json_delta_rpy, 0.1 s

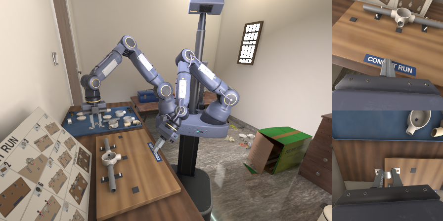R 383 -484 107, 1 0 -100, -68 74 -1, 24. L 415 -150 36, 50 -46 -73, -67 -74 1, 0. Base. Camera 1002 16 478, -91 -19 -36, -22 98 4

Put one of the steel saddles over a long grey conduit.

{"right": {"position": {"x": 12.9, "y": 19.0, "z": 0.7}, "rotation": {"roll": -0.1, "pitch": 0.1, "yaw": -1.4}, "grip": 0.00}}
